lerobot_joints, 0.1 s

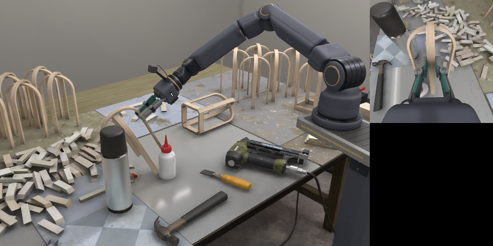R joints 4 69 52 88 23 21 81, 519 419 226, -6 83 -55, 100 6 -2, 16. Camera -546 820 736, 80 -42 -44, -47 -88 -1
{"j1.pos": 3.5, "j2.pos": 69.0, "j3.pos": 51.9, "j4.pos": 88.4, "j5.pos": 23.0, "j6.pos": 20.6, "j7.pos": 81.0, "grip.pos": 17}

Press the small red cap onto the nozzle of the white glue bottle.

{"j1.pos": 3.5, "j2.pos": 68.5, "j3.pos": 52.1, "j4.pos": 88.4, "j5.pos": 23.3, "j6.pos": 20.9, "j7.pos": 81.3, "grip.pos": 0}
